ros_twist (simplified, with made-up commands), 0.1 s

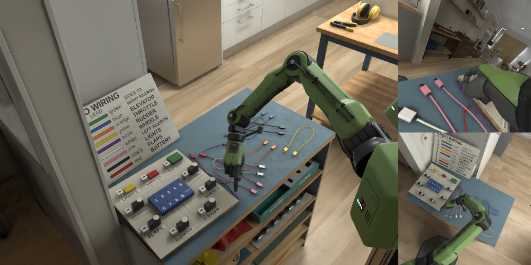R 405 -349 912, 2 23 -97, 36 91 22, 0, tips 33 79 94, 29 110 121, 5 41 64, -10 38 59. Base. Camera 562 558 1941, -3 -75 -66, -100 7 -4

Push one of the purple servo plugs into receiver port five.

twist: {linear: {x: -0.010, y: -0.017, z: -0.059}, angular: {x: -0.14, y: -0.19, z: -0.13}}
gripper: {position: 0.000}
thumb: {thumb_x: 0.000, thumb_y: 0.000, thumb_z: 0.000}
index: {index_x: 0.000, index_y: 0.000, index_z: 0.000}
middle: {middle_x: 0.000, middle_y: 0.000, middle_z: 0.000}
ring: {ring_x: 0.000, ring_y: 0.000, ring_z: 0.000}
cmd_vel: {linear: {x: 0.000, y: 0.000}, angular: {z: 0.00}}
